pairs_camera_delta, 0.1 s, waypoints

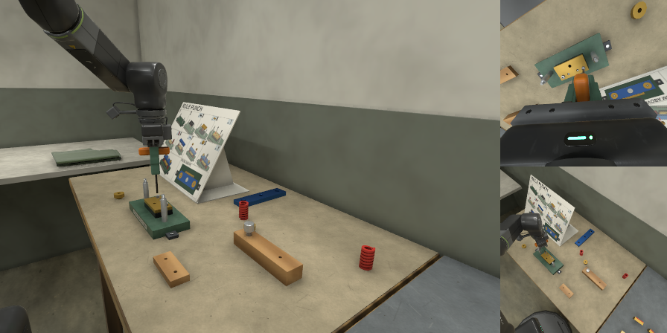R -246 5 746, -2 96 28, -30 -27 91, 16. Base. Camera 342, 2 -96 -28

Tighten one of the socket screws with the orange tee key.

position x=+1 y=+8 z=+3 rotation rx=+0.0 ry=+0.1 rz=+0.0 grip=-16 | base forward=+0 left=+0 turn_left=+0.0
